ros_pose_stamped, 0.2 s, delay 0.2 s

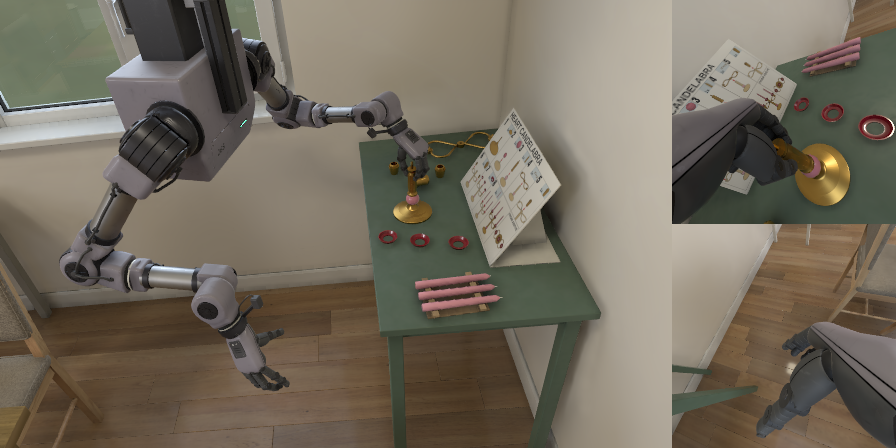R 241 -296 70, 36 55 -75, 26 -83 -49, 96, tips 15 -12 123, 26 105 124, 5 106 125, -16 106 122, -40 102 103. L 432 374 147, -1 2 -100, -90 43 2, 20, tips 15 -29 124, 22 -64 125, 5 -64 125, -12 -41 57, -27 -39 52. Base. Camera 661 -943 1033, -28 73 -62, 96 27 -10
right_pose: {position: {x: 0.2414, y: -0.2962, z: 0.0699}, orientation: {x: -0.933, y: -0.075, z: -0.214, w: 0.278}}
right_gripper: {position: 0.0960}
right_thumb: {thumb_x: 0.0150, thumb_y: -0.0121, thumb_z: 0.1231}
right_index: {index_x: 0.0259, index_y: 0.1054, index_z: 0.1244}
right_middle: {middle_x: 0.0050, middle_y: 0.1064, middle_z: 0.1253}
right_ring: {ring_x: -0.0161, ring_y: 0.1062, ring_z: 0.1217}
right_little: {little_x: -0.0397, little_y: 0.1020, little_z: 0.1032}
left_pose: {position: {x: 0.4325, y: 0.3739, z: 0.1467}, orientation: {x: -0.535, y: 0.845, z: 0.009, w: 0.001}}
left_gripper: {position: 0.0200}
left_thumb: {thumb_x: 0.0151, thumb_y: -0.0290, thumb_z: 0.1244}
left_index: {index_x: 0.0220, index_y: -0.0642, index_z: 0.1248}
left_middle: {middle_x: 0.0050, middle_y: -0.0637, middle_z: 0.1249}
left_ring: {ring_x: -0.0116, ring_y: -0.0413, ring_z: 0.0569}
left_little: {little_x: -0.0274, little_y: -0.0385, little_z: 0.0520}
base: {forward: 0.0000, left: 0.0000, turn_left: 0.000}

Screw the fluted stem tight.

right_pose: {position: {x: 0.2420, y: -0.2968, z: 0.0701}, orientation: {x: -0.934, y: -0.075, z: -0.215, w: 0.277}}
right_thumb: {thumb_x: 0.0150, thumb_y: -0.0120, thumb_z: 0.1231}
right_ring: {ring_x: -0.0161, ring_y: 0.1062, ring_z: 0.1218}
left_pose: {position: {x: 0.4333, y: 0.3744, z: 0.1478}, orientation: {x: -0.168, y: 0.986, z: 0.003, w: -0.003}}
left_gripper: {position: 0.0051}
left_thumb: {thumb_x: 0.0155, thumb_y: -0.0419, thumb_z: 0.1207}
left_index: {index_x: 0.0220, index_y: -0.0585, index_z: 0.1232}
left_middle: {middle_x: 0.0050, middle_y: -0.0598, middle_z: 0.1240}
left_ring: {ring_x: -0.0116, ring_y: -0.0435, ring_z: 0.0555}
left_little: {little_x: -0.0273, little_y: -0.0392, little_z: 0.0509}
base: {forward: 0.0001, left: -0.0002, turn_left: 0.000}
